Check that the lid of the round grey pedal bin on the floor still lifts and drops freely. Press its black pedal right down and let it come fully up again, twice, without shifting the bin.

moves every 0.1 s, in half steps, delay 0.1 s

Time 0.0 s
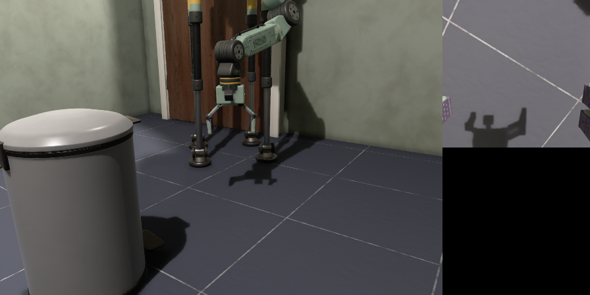C517 R507569518501600496400502509120e557481590

hold
R502496492498494504500
R501492478496486508500
R502486466495478512500
R502484460495474514500
R503482456495470516500
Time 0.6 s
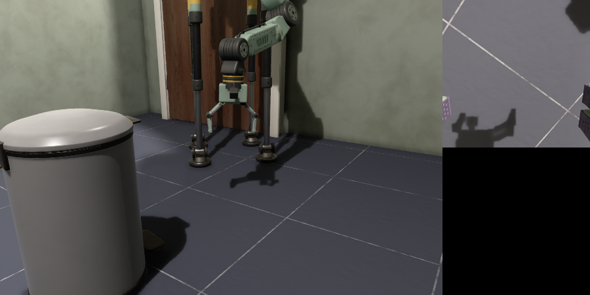C517 R507567512495600493400495497120e556481591

R501482454493470518500
R501482456493470518500
R503482456493470516500
R503482456493470516500
R503482456493470516500
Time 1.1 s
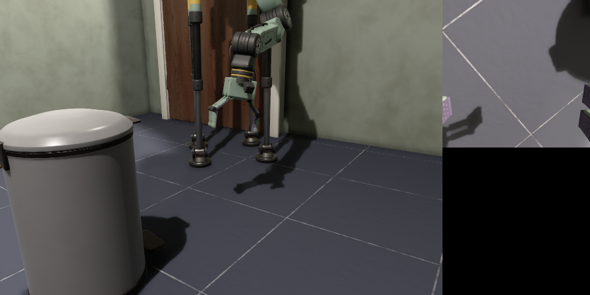C517 R508562500482597484407478470120e550484593

R501482454493470516500
R501482454493470516500
R501480456493470518500
R503480456493472516500
R503482456493472516500
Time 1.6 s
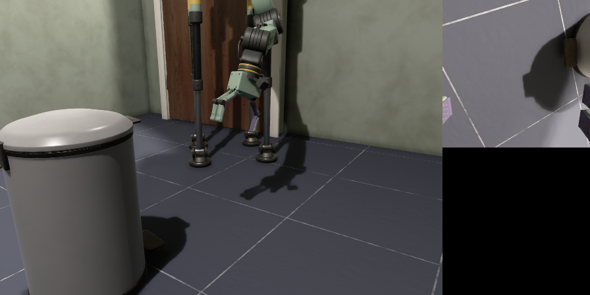C517 R509557487473592472425461447120e543486593

R504484460495474514500
R502486464495476512500
R502488472495480510500
R503494482496488506500
hold
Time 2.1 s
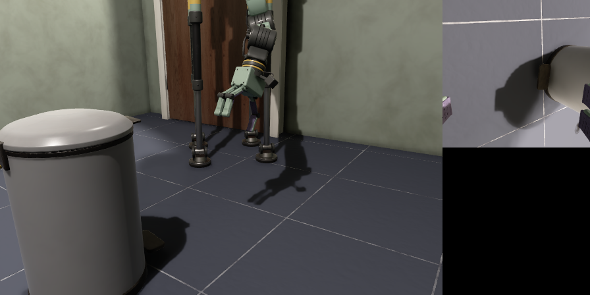C517 R510553478469587461443450435120e537488591

hold
R496500498500500500460
R481506491498502500460
R465512480498504498460
R452516471498506496460
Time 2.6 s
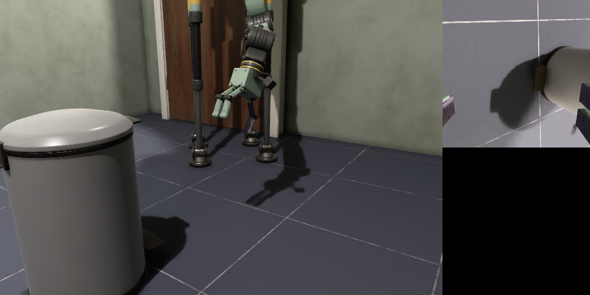C517 R507554476469586461443450435113e535489590

R442518467496506496460
R438520463496506496460
R436520462496506496460
R434520460494506496460
R431520458494506496460
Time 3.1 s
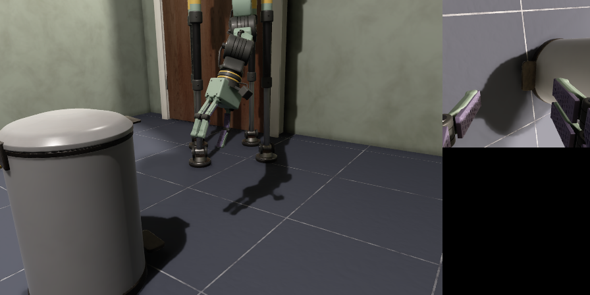C517 R489560465469586459437449441064e516491579

R431520456496506494460
R433520456496504494460
R427520452494504496460e419480449
R427520452496506496463
R431518456496506496500
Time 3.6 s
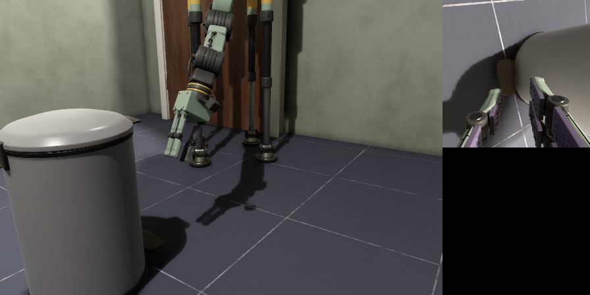C517 R471565454469585458433449446023e498488568

R435516456496504496500
R446514463496504496500
R460510472
R479504485498500498500
hold
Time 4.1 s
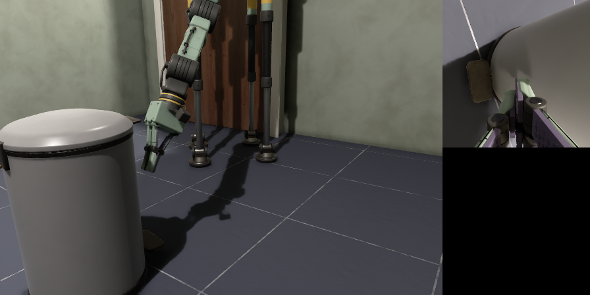C517 R457569444470585457429450450000e486480553

R498500500
hold
hold
R502506500e496506500
R502518500e496518500
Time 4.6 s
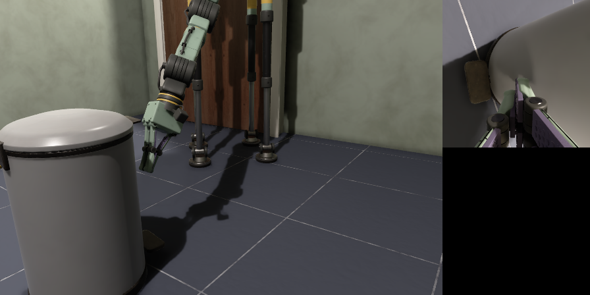C517 R457569444470585456429450451000e485480552

R500532500e498532500
R500544500e500540498
R500552500e502540494
R500550500e502540494
R500544500e502540498
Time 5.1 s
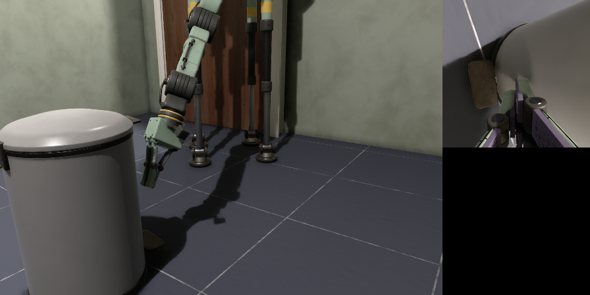C517 R457580444470585456429450451000e485488552

R500540500e500540500
R502540502e500540500
R500538500e500540502
R500542500e500542500
R500542500e500542500
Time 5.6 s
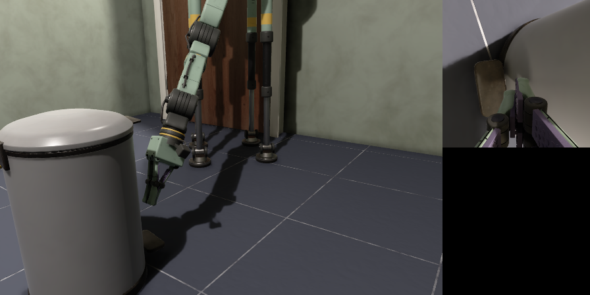C517 R457591444470585456429450451000e485498551

R500538500e500542502
R500540500e500542500
R500544500e500542500
R500542500e500542500
R500534500e500544504
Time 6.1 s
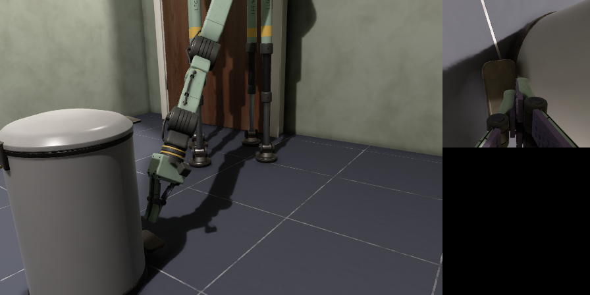C517 R457604444470585456429450451000e485512551

R500524500e498542508
R500510500
R500502500
hold
hold
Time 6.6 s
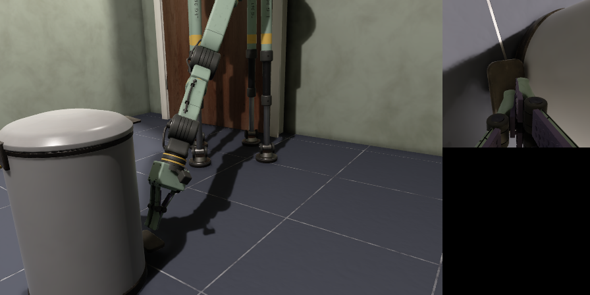C517 R457607444470585456429450451000e485518553

hold
R496520502
R494540502
R498542502
R500532502
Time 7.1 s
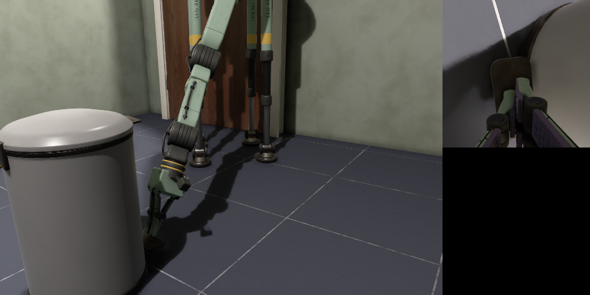C517 R456612444470585456429450450000e485516550

R500530502
R500540502
R500542502
R500536502
R502528504500500498500
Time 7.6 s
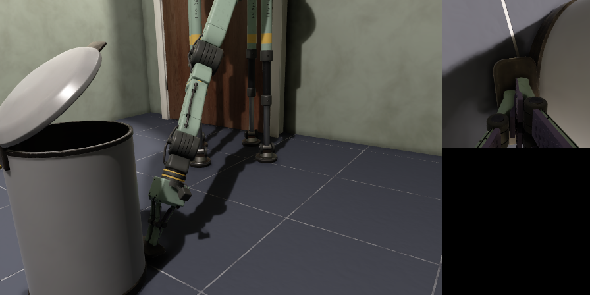C517 R456618444470585456429449451000e487513544

R502520504
hold
hold
hold
hold
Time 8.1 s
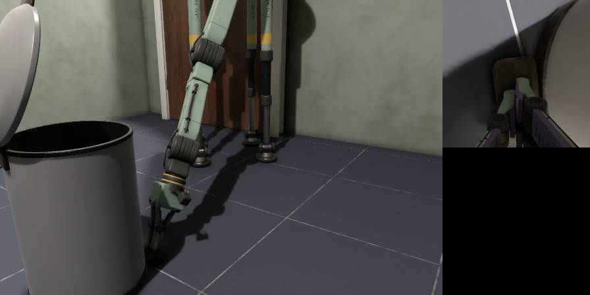C517 R456620444470585456429449451000e488512540

R502488504
R502470504
R500458502
R500458500e488514537
R500468500e489508525
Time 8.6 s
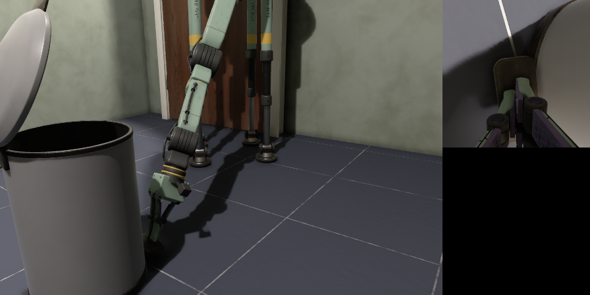C517 R456614444470585456429450451000e486515547

R500476500
R500484500
R498490500
R500496500
hold
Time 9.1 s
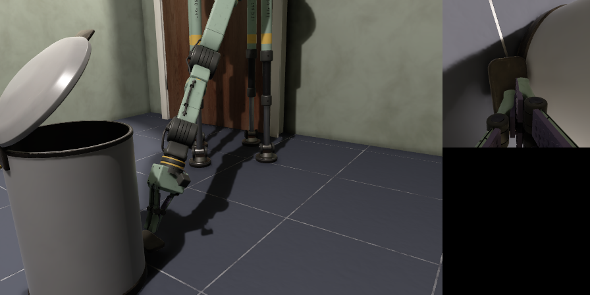C517 R456609444470585456429450451000e485517552

R500502500
R500506500
R500510500
R500514500
R502514500
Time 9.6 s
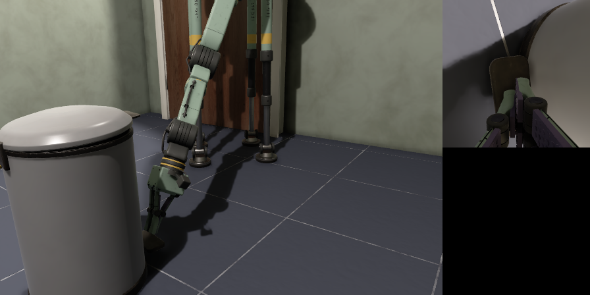C517 R456610444470585456429450451000e485517551

R500514500
R500520498
R500526500
R500532502
R500540502
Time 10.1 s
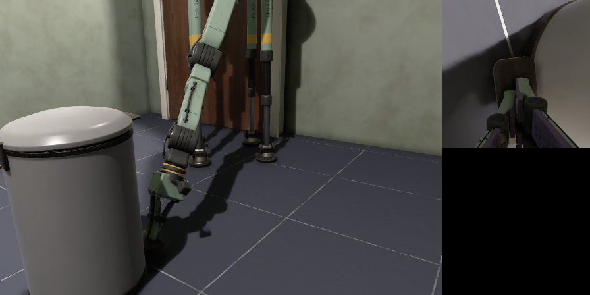C517 R456615444470585456429449451000e486515547

R500540502
R500536502
R502528504
R502520504
hold
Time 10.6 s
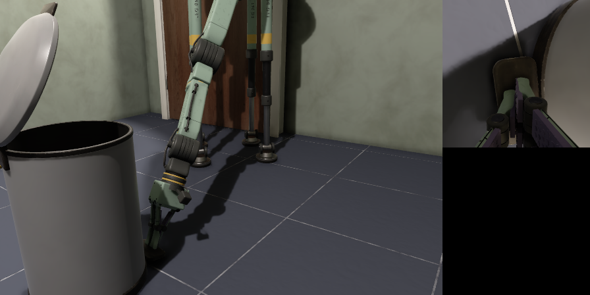C517 R456620444470584456429449451000e488512541

hold
R502508504
hold
hold
R502488504
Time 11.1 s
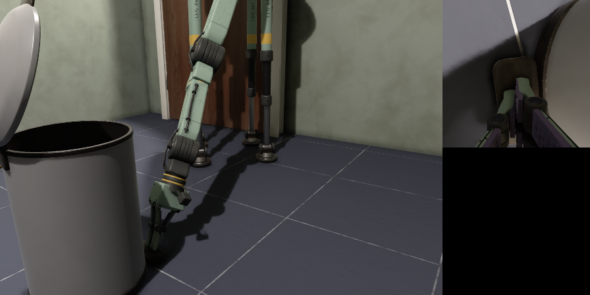C517 R456620444470585456429449451000e488512539

R502470504
R500458502
R500460500
R500470500e489508523
R498478500
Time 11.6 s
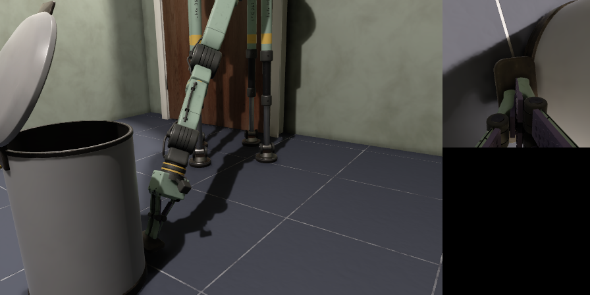C517 R456611444470585456429450451000e485516550

R498490500
hold
hold
hold
hold
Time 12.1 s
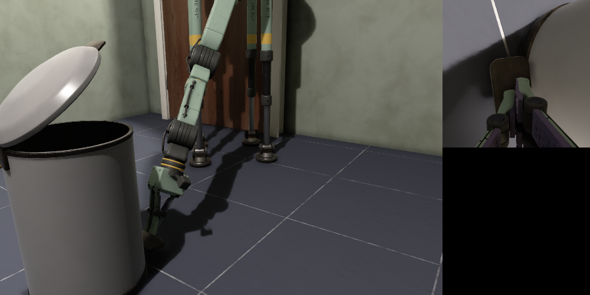C517 R456610444470585456429450451000e485517551

hold
hold
hold
hold
hold
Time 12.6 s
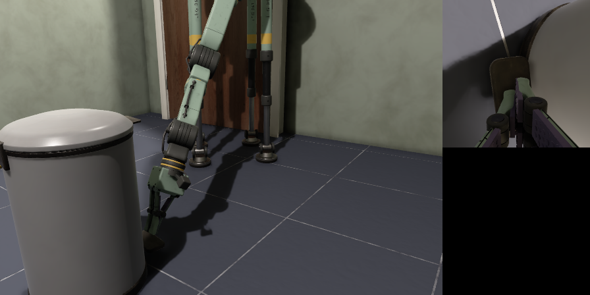C517 R456610444470585456429450451000e485517551

R518484495
R533472490
R526478491e500502504
Re488494499
Re482492497
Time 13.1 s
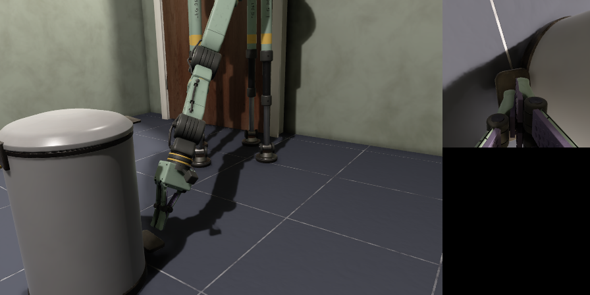C517 R461606443470585456429450451000e486518552

R512490497500500500540
R539468488500500500540e500502504
R561448480500500500540e500500500
R569438478500500500540e508500498
R571438478500500500540e520504493
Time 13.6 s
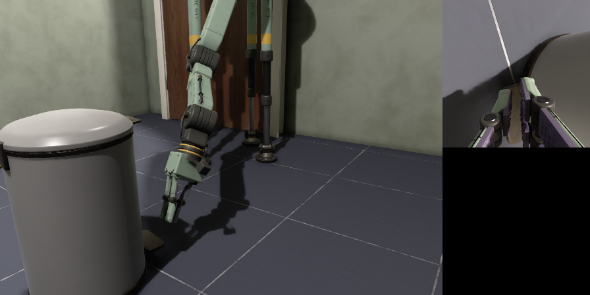C517 R472596439470585456429449451017e484517552

R575438476500500500540e523504487
R571442478500500500540
R557450481500500500540e519498483
R543464486500500500540e521500487
R520484493500500500540e514502493
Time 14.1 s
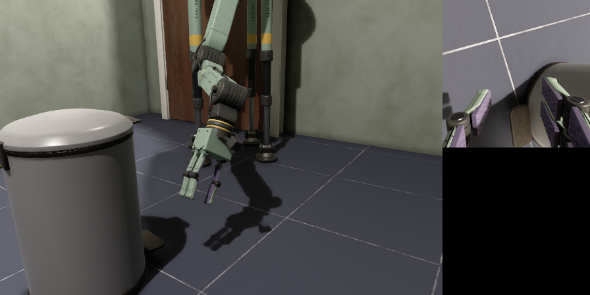C517 R489582434470585456429450451061e490517549

R504496498500500500540
R498500500500500500540
R500500500500500500540
R500500500500500500532
hold
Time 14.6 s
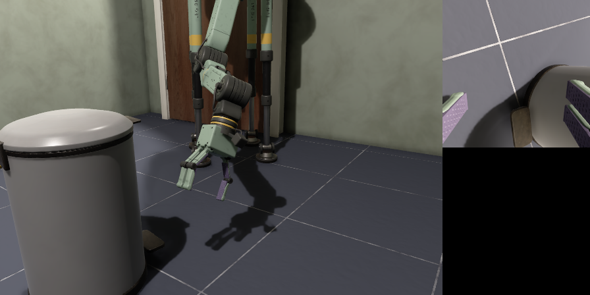C517 R489581434470585456429450451101e491518549

hold
hold
hold
hold
hold
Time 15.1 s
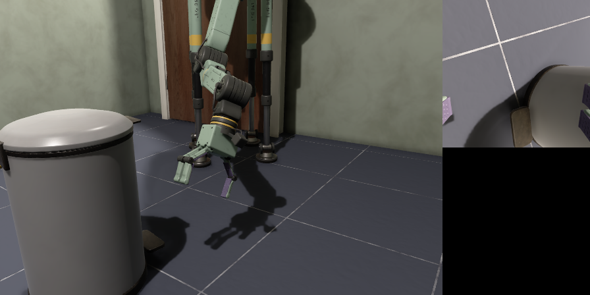C517 R489581434470585456429450451120e491518549

hold
hold
hold
hold
hold
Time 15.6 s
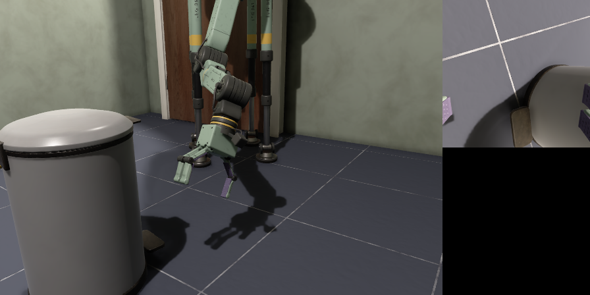C517 R489581434470585456429450451120e491518549

done
